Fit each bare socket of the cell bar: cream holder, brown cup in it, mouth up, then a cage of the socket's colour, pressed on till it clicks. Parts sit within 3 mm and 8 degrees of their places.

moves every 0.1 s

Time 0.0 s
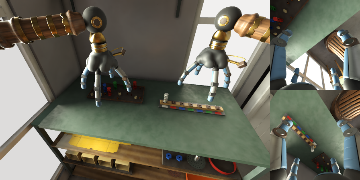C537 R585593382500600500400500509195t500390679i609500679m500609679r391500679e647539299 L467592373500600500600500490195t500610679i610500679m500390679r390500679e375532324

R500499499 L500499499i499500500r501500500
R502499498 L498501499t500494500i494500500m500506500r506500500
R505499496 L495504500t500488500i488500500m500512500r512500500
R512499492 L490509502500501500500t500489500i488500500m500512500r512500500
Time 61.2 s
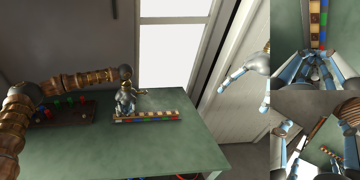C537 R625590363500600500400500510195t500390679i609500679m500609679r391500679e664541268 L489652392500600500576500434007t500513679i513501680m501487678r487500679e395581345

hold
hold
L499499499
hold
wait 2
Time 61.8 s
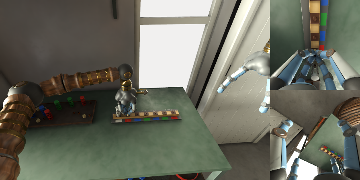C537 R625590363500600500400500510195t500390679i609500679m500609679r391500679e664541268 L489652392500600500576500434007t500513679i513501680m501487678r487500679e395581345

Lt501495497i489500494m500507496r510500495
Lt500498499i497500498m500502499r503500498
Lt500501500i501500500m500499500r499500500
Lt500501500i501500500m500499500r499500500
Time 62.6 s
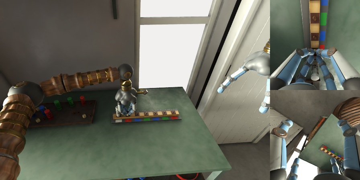C537 R625590363500600500400500510195t500390679i609500679m500609679r391500679e664541268 L489652392500600500576500434016t500519679i518500679m501483678r482500679e396581345

Lt500502500i504500499
hold
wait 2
L499496499t500504500i503500500m499496500r497500500
L498491499t500509500i508500500m499491500r491500500
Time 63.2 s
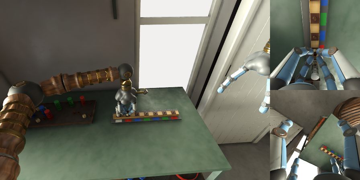C537 R625590363500600500400500510195t500390679i609500679m500609679r391500679e664541268 L489651392500600500575500434022t500521679i521500678m500479678r479500679e396581345

L497482499t500510500i509500500m500490500r490500500
L496472499500501499500
L491462499500503499500e495479499
L483457499500504500500
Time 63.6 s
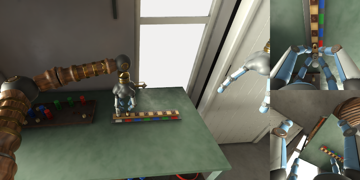C537 R625590363500600500400500510195t500390679i609500679m500609679r391500679e664541268 L486637392501600500574500432040t500530679i529500679m500471678r470500679e393575344

L471460498500504500500
L461468498500505500500
L452479498500506500500e470490482
L448489498499506500500e466495478
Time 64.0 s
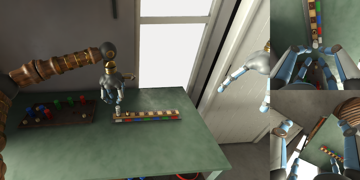C537 R625589363500600500400500510195t500390679i609500679m500609679r391500679e664541269 L469625391501600501568500426040t500530679i529500679m500470678r470500679e382567338

L446498497499505500500e467503477
L446503498500505501500e468506476
L445506498500505501500e470507475
L446505497500505500500e471506474
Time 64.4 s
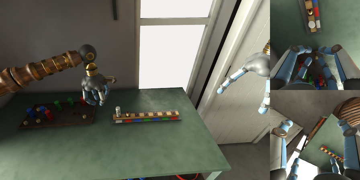C537 R626591363500600500400500510195t500390679i609500679m500609679r391500679e665542269 L445628390501600500562500421040t500530679i529500679m500470678r470500679e366571326

L446505497500506500500e473504473
L446505498500506501500e476502474
L446505498500505501500e479504475
L446505497500505500500e479505473
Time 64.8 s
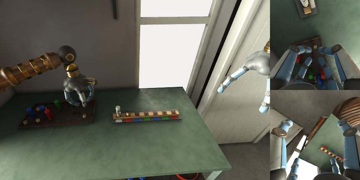C537 R626590363500600500400500510195t500390679i609500679m500609679r391500679e665542269 L422630390501600500555500416040t500530679i529500679m500470678r470500679e354572312

L446505497500505500500e481504474
L446506497500505501500e484506476
L447505497500506501500e486503478
L447505498500506501500e487501478
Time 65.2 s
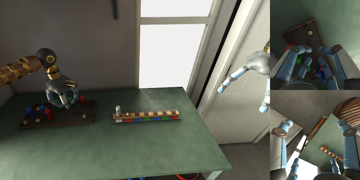C537 R626589363500600500400500510195t500390679i609500679m500609679r391500679e665541269 L398631389501600500547500412040t500530679i529500679m500470678r470500679e346573300

L447505497500505501500e489503480
L448504497500505500500e491504482
L452505497500504500500e493502486
L458504498500503501500
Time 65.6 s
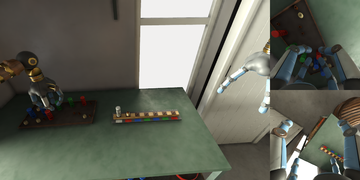C537 R626590363500600500400500510195t500390679i609500679m500609679r391500679e665542269 L379635388502600500541499409040t500530679i529500679m500470678r470500679e341575291

L467503498
L475501499501501501500
L483501498
L490500498
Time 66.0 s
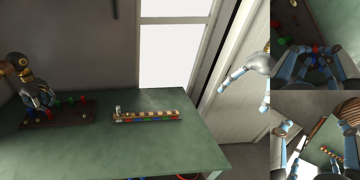C537 R626589363500600500400500510195t500390679i609500679m500609679r391500679e665541269 L367636388501600500539500408040t500530679i529500679m500470678r470500679e340576287

L496499499
hold
hold
hold
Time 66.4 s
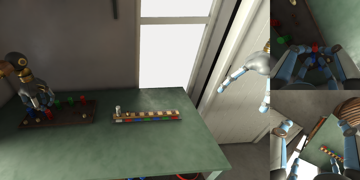C537 R626589363500600500400500510195t500390679i609500679m500609679r391500679e665541269 L366636388501600500539500408040t500530679i529500679m500470678r470500679e340576286

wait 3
L501499499
L502499499
hold
hold
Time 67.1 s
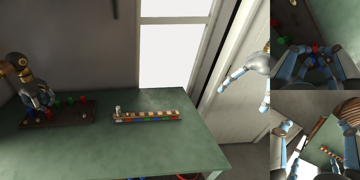C537 R626589363500600500400500510195t500390679i609500679m500609679r391500679e665541269 L366636388501600500539500408040t500530679i529500679m500470678r470500679e340576287

hold
L500502499
L500506499e501501502
L501513499e501505501
L501518499e502510503
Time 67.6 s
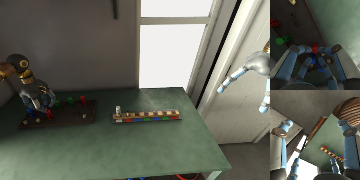C537 R626590363500600500400500510195t500390679i609500679m500609679r391500679e665541269 L366638388501600500539500408040t500530679i529500679m500470678r470500679e340577286

L501520498e502512503
L500517499e502510503
L500511499e501506501
L500506499
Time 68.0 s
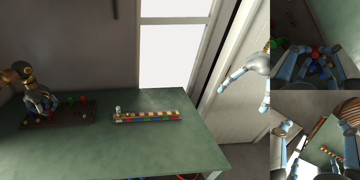C537 R626590363500600500400500510195t500390679i609500679m500609679r391500679e665542269 L366647388501600500539500408040t500530679i529500679m500470678r470500679e340581286

L500502498
hold
L501499499
hold
hold
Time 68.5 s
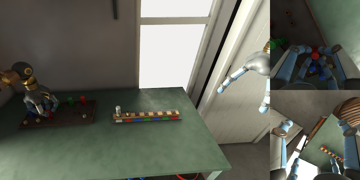C537 R626590363500600500400500510195t500390679i609500679m500609679r391500679e665542269 L366648388501600500539500408040t500530679i529500679m500470678r470500679e340582286

hold
Lt500495500i496500500m500504500r505500500
hold
Lt500495500i496500500r505500500
Lt500495500i495500500m500504500r505500500
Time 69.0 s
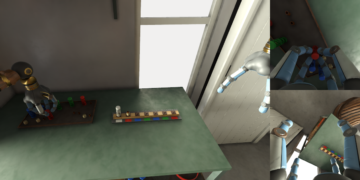C537 R626590363500600500400500510195t500390679i609500679m500609679r391500679e665542269 L366648388501600500539500408032t500525679i526500679m500474678r474500679e340582286

Lt500495500i495500500m500504500r505500500
Lt500495500i495500500m500504500r505500500
Lt500495500i495500500m500504500r506500500
Lt500499499i498500499m500501499r502500499
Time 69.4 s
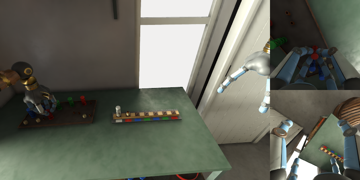C537 R626590363500600500400500510195t500390679i609500679m500609679r391500679e665542269 L366647388501600500539500408024t500520680i522500680m500477679r478500680e340582286

Lt500492495i488500493m500512494r513500493
Lt500485491i478500487m500522487r523500486
Lt500481488i472500482m500528482r529500481
hold
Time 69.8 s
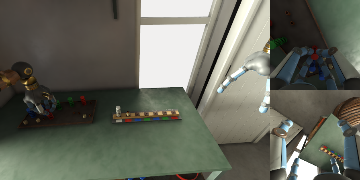C537 R626590363500600500400500510195t500390679i609500679m500609679r391500679e665542269 L366648388501600500539500408021t500518678i520501678m501478678r480500678e340582286

Lm499527483
Lt500483490i474499484m499527484
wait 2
L500494499
L502489499
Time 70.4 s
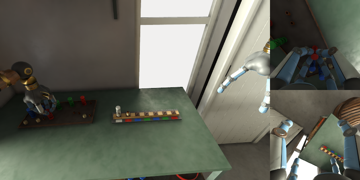C537 R626590363500600500400500510195t500390679i609500679m500609679r391500679e665542269 L366647388501600500539500408021t500518678i520501678m501478678r480500678e340581286

L509485499500499500500
L519484499
L531483500500498500500
L542483501500497500500e508491519
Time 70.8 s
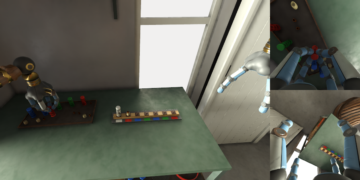C537 R626590363500600500400500510195t500390679i609500679m500609679r391500679e665542269 L372641388501600500540500409021t500518678i520501678m501478678r480500678e341579289

L549484501500495500500e510491522
L552485501500494500500e511493523
L552487500500495500500e513495525
L553487500499495499500e515495527
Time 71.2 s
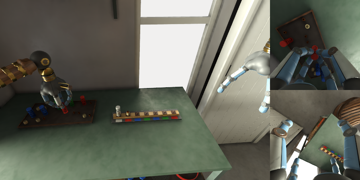C537 R626590363500600500400500510195t500390679i609500679m500609679r391500679e665541269 L396634389500600500548500412021t500518678i520501678m501478678r480500678e345575298

L553486501500494499500e518493530
L553488501500494500500e520495531
L553487501500495499500e521494530
L553488501500495499500i474498483r527499482e523493531
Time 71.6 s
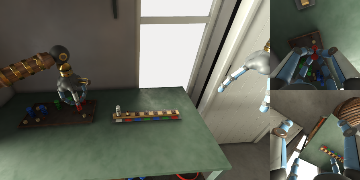C537 R626589363500600500400500510195t500390679i609500679m500609679r391500679e665541269 L419628390500600500556500417021t500518678i520501678m501478678r480500678e352571310

L552488500500495499500
L552488500500494499500
L552487501500494500500e529493531
Re499501504 L552487501500495500500e532490531
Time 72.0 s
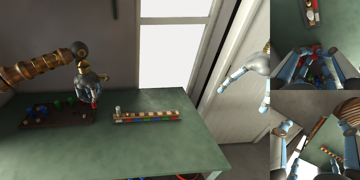C537 R626591363500600500400500510195t500390679i609500679m500609679r391500679e665542269 L442625390500600500563500422021t500518678i520500678m500478678r480500678e364570323

L552488500500495499500e533491529
L552489500500494499500e535493528
L553488501500494500500e538491528
L552494501500495500500e540495527
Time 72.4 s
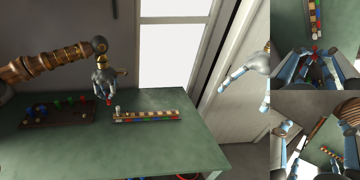C537 R626589363500600500400500510195t500390679i609500679m500609679r391500679e665541269 L463619391500600500569500427021t500518678i520500678m500478678r480500678e379563335

L550502500501495499500e539500524
L546511500501495499500
L535521500500496499500m499528483r527498483
L524528500500497499500
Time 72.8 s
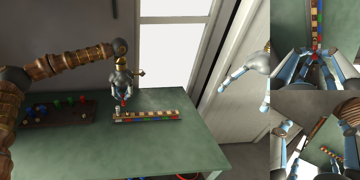C537 R625589363500600500400500510195t500390679i609500679m500609679r391500679e664541269 L484621392500600500574500433021t500518678i520500678m500478678r480500678e393565344

L513528499501498499500
L505524498e505513503
L501516499e502507501
L499510499
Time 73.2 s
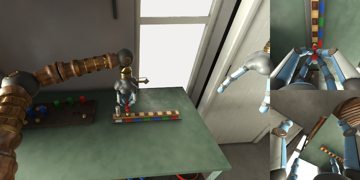C537 R625590363500600500400500510195t500390679i609500679m500609679r391500679e664541268 L490634392500600500576500435020t500518678i520500678m500478678r480500678e396571345

L499505499
hold
hold
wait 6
L498499499t500484491i474498484r528497482
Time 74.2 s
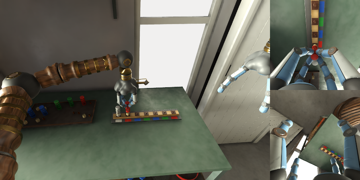C537 R625590363500600500400500510195t500390679i609500679m500609679r391500679e664541268 L490635392501600500576500434020t500518678i520500678m500478678r480500678e396572345

L497499499
hold
hold
hold
L499501499t500483490i473498483m499529482r528498481
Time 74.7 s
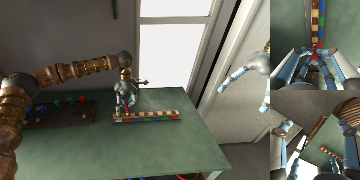C537 R625590363500600500400500510195t500390679i609500679m500609679r391500679e664541268 L489635392501600500576500434021t500518678i520500678m500478678r480500678e395572345

L499503498
L498504498
L498504498
L499504499
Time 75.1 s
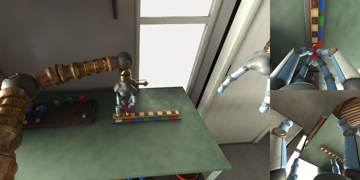C537 R625590363500600500400500510195t500390679i609500679m500609679r391500679e664541268 L489637391501600500576500434020t500518678i520500678m500478678r480500678e395573345

L499505499
L499505499
L499504499
L499504499
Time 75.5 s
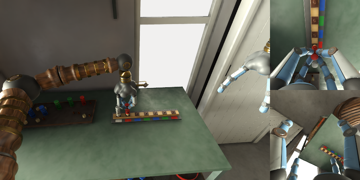C537 R625590363500600500400500510195t500390679i609500679m500609679r391500679e664541268 L489639392501600500576500434020t500518678i520500678m500478678r480500678e395574345

L499504499
L499504499
L499504499
L499504499
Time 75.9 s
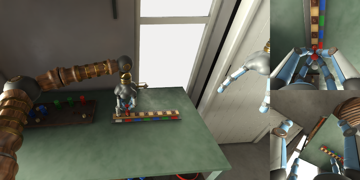C537 R625590363500600500400500510195t500390679i609500679m500609679r391500679e664541268 L489641392501600500576500434020t500518678i520500678m500478678r480500678e395576345

L499504499
L499504499
L499503499
L499503499
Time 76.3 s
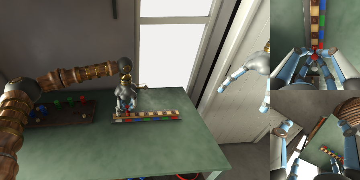C537 R625590363500600500400500510195t500390679i609500679m500609679r391500679e664541269 L489643392501600500576500434020t500518678i520500678m500478678r480500678e395577345

L499504499
L499506499
L499507499
L499508499
L499509499
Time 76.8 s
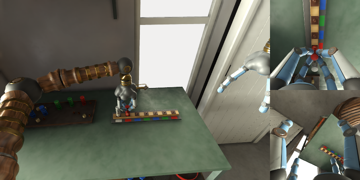C537 R625590363500600500400500510195t500390679i609500679m500609679r391500679e664542269 L490643392501600501576500434020t500518677i520500678m501478678r481500678e395577345

L498511499t500482489i472500482m499528483r528500482
L498512499e503505501
L498513498e503505501
L499500500e502501501
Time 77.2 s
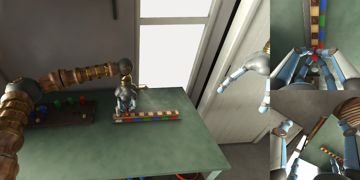C537 R625590364500600500400500510195t500390679i609500679m500609679r391500679e664542270 L490644392500600501576500434020t500518677i520501677m501479677r481500677e395577346

L498500499e502502501
Le501504500
hold
hold
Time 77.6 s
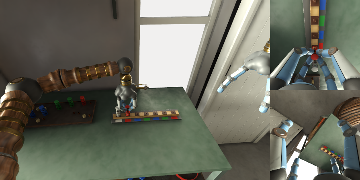C537 R625590363500600500400500510195t500390679i609500679m500609679r391500679e664542269 L490644392501600500575500434020t500519678i520501677m501479677r481501678e395577345

hold
L498499499
L498498499
hold
